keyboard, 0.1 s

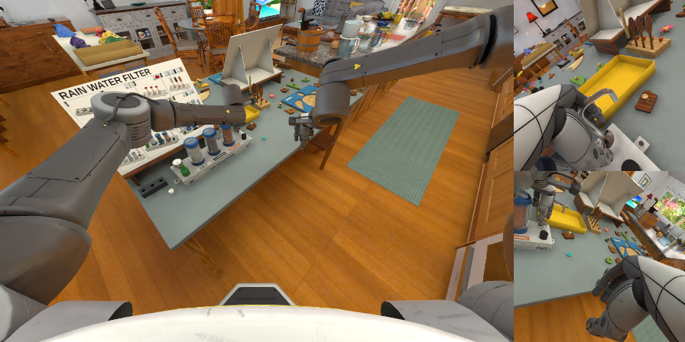R 161 420 485, 0 100 0, 0 0 100, 34, tips 14 26 134, 26 76 135, 7 75 135, -11 43 71. L -104 510 706, 10 99 3, 46 -1 -89, 40, tips 14 -23 134, 26 -79 135, 7 -79 135, -11 -43 71. Base. Head 0 50. Camera 592, 0 77 64, 100 0 0

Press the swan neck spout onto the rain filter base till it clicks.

L> e2 l1 z3
